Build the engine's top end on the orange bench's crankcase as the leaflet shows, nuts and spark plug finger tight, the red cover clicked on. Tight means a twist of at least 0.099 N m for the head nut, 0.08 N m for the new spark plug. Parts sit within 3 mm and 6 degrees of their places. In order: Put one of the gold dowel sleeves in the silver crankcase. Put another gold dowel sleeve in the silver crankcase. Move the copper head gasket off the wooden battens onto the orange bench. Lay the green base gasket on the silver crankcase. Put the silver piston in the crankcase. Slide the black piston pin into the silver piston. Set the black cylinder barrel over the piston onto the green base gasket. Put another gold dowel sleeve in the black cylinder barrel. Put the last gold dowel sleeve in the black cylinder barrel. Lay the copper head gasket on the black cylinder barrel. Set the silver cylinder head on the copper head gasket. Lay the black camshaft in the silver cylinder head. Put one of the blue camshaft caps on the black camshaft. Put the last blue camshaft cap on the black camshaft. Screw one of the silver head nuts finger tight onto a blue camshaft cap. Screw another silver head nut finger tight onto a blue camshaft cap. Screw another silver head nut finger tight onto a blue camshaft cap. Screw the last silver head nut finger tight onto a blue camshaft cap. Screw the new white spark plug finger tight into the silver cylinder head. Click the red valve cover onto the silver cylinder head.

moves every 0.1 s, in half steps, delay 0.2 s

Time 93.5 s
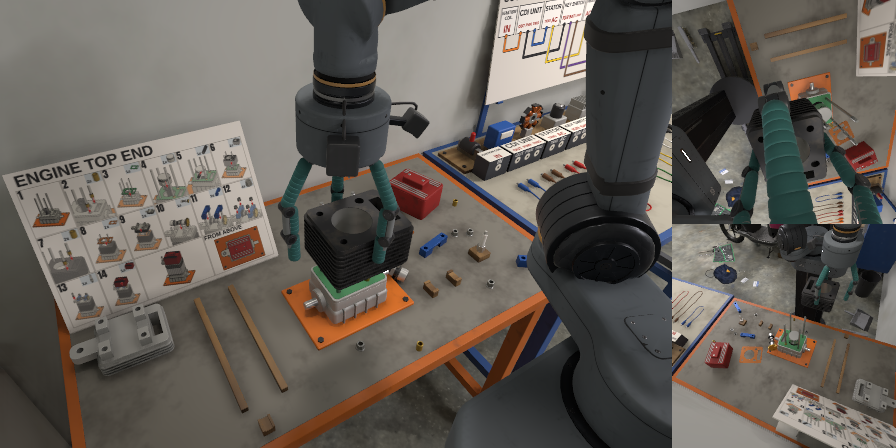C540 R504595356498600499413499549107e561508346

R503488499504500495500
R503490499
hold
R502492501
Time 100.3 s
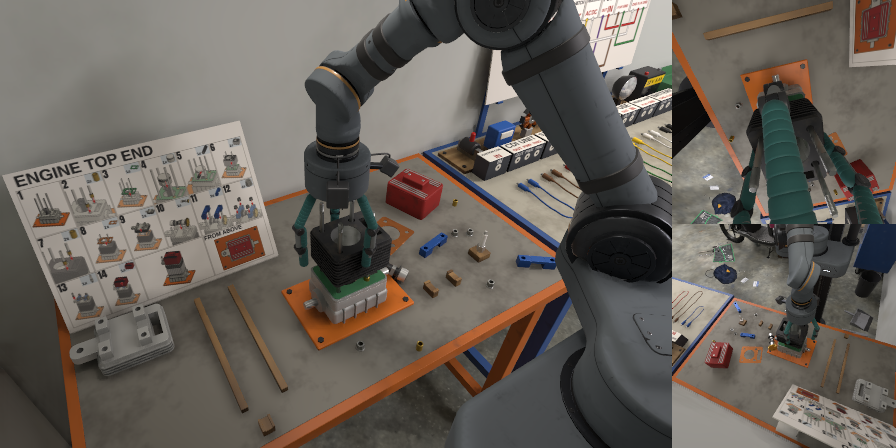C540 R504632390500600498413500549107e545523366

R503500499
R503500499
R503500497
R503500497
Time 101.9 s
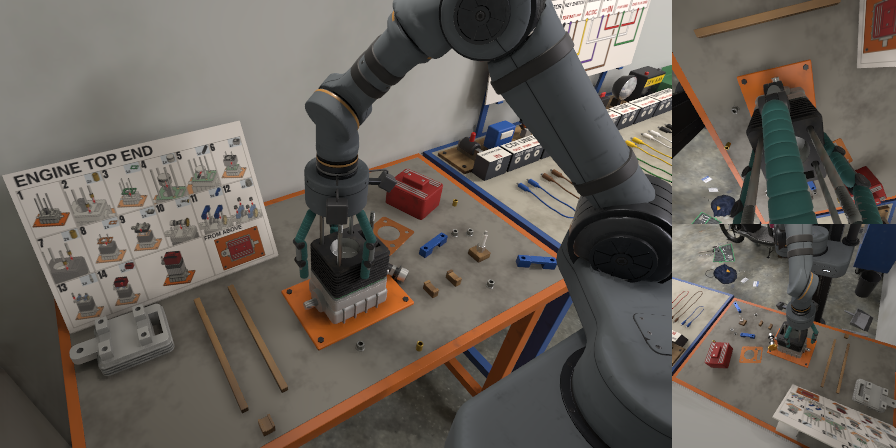C540 R504639390500600498413500548107e542526368

R501498498500500500514
R502498496500500500509
hold
hold
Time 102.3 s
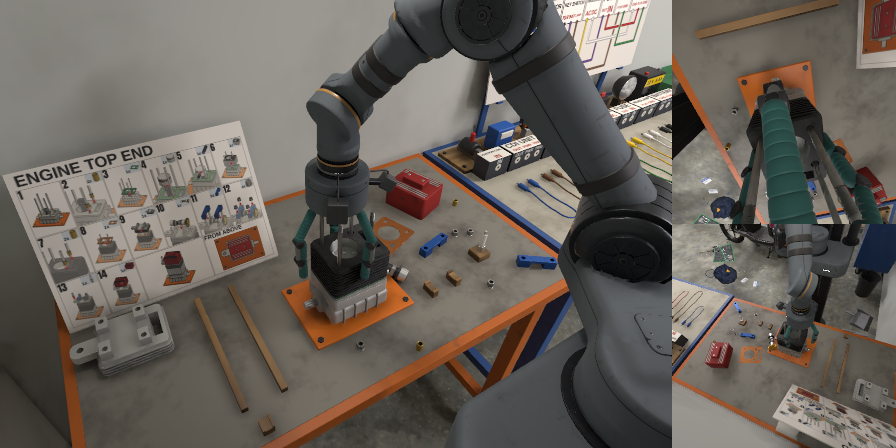C540 R504639390499600498413500549111e542526368

R502504501
hold
hold
hold
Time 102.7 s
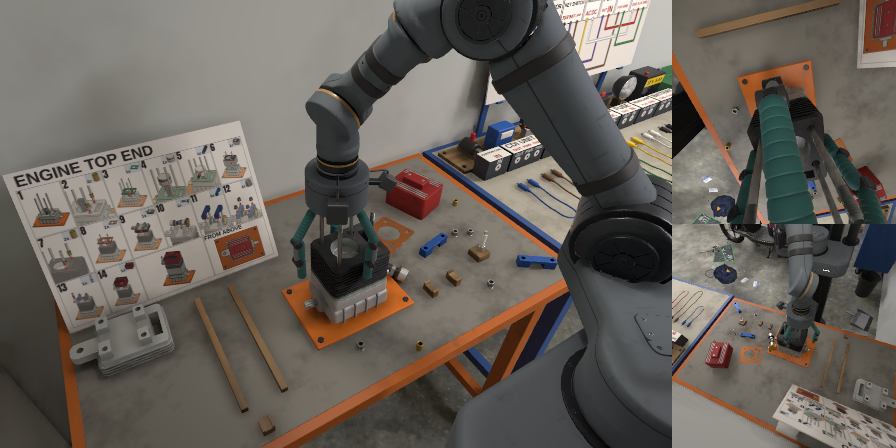C540 R504639390499600499413500548117e542526368

hold
hold
hold
R497500501
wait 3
R500492500
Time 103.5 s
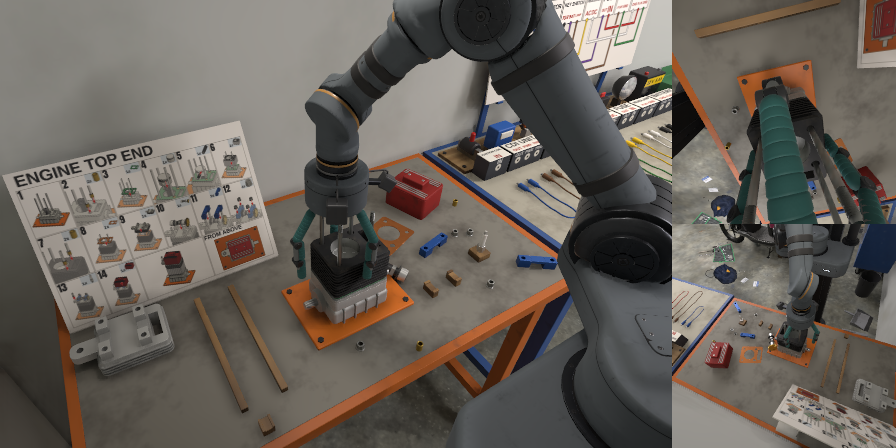C540 R504639390500600498413500548117e542527368

R500480500
R500458500
R502438501
R502418501
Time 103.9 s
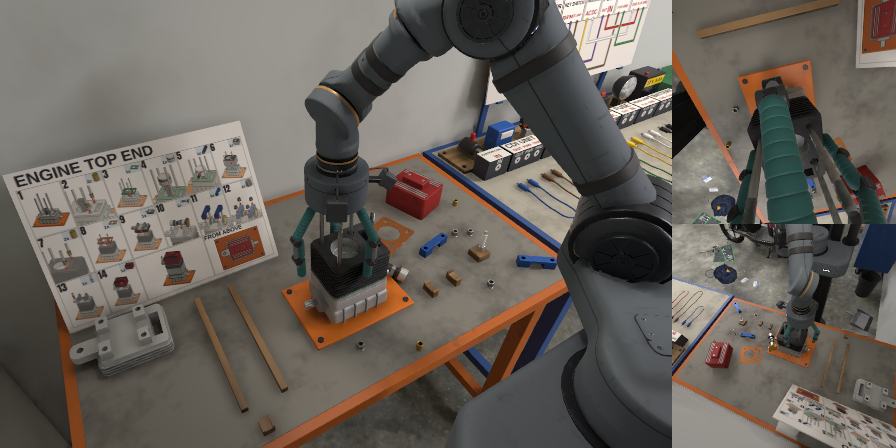C540 R504637390499600499413500548117e542526368

R500408500
R500406500
R500412500
R498432499
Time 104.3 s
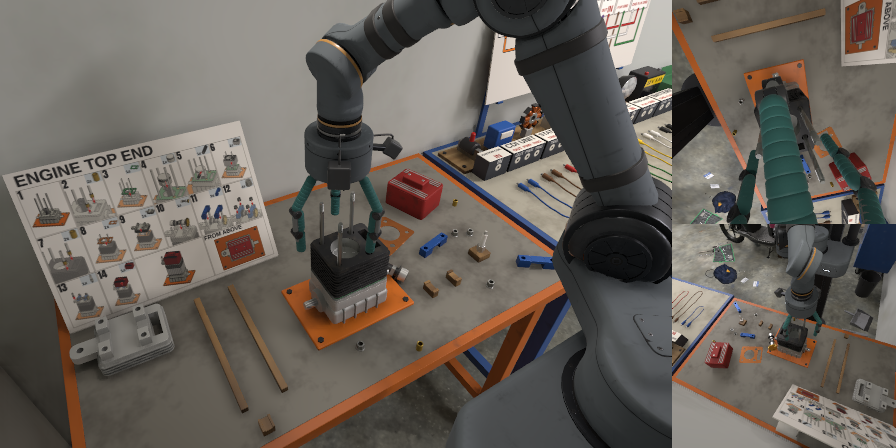C540 R504621390499600499413500548117e548519364

R500456500
R500480500
hold
hold
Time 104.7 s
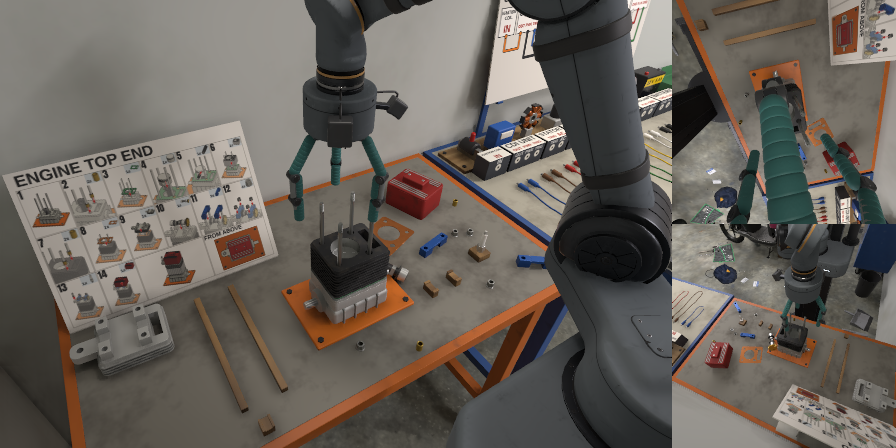C540 R504606390499600499412500548117e552515361

hold
hold
B500496500
B500485500
B500470500
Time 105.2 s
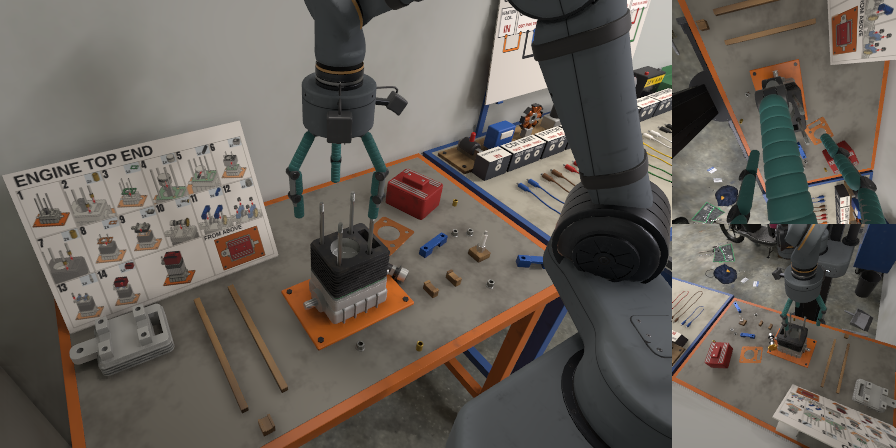C540 R504605390500600499413500549117e552515361

B500456500
B500446500
B500443500
B500446500
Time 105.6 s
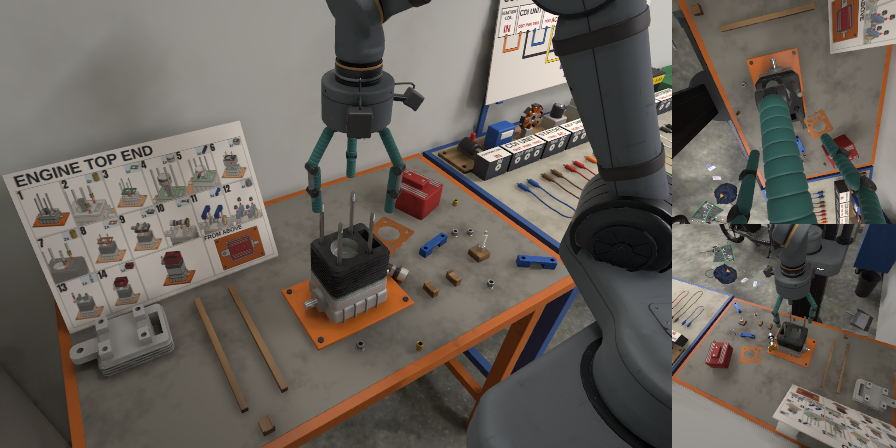C540 R513605395500600499413501548117e561515367

R498500499 B500453499
B501465499
B501480500
hold
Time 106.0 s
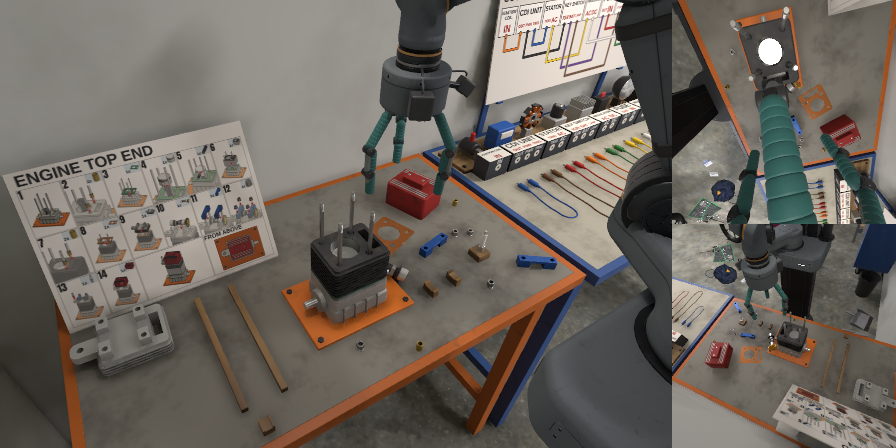C540 R534605408499600498413500549117e582515379

hold
hold
hold
hold
